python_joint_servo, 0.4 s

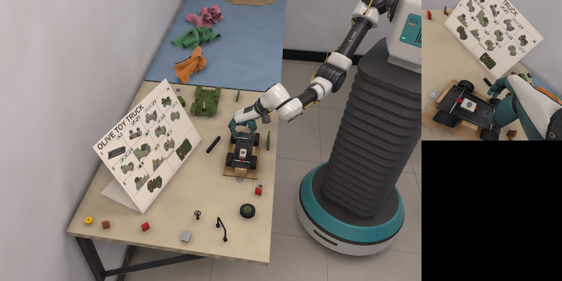R joints 40 3 62 -30 -82 62, 603 -350 892, 1 0 -100, 44 -90 0, 37, tips 14 21 124, 24 73 126, 6 74 126, -10 41 66, -22 39 59. Torso joints 381. Base. Camera 1466 233 1877, -54 -47 -70, -65 76 -1
arm.servo_j([0.690, 0.056, 1.075, -0.523, -1.426, 1.080])
arm.gripper.move(0.037)
arm.move_thumb(0.014, 0.021, 0.124)
arm.move_index(0.024, 0.073, 0.126)
arm.move_middle(0.006, 0.074, 0.126)
arm.move_ring(-0.010, 0.041, 0.066)
arm.move_little(-0.022, 0.039, 0.059)
torso.move(0.381)
base.move(0.000, 0.000, 0.000)

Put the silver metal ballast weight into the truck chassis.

arm.servo_j([0.688, 0.059, 1.082, -0.521, -1.434, 1.074])
arm.gripper.move(0.038)
arm.move_thumb(0.015, 0.021, 0.124)
